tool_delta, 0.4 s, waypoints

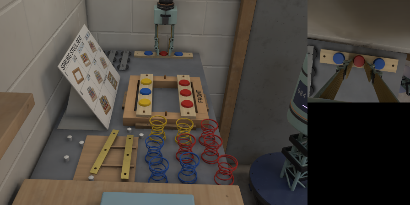R 72 689 1578, 0 100 0, 100 0 -1, 49. Base. Camera 1575, 1 55 84, 100 -2 0

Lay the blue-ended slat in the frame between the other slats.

R490500463500500499491 B500500500
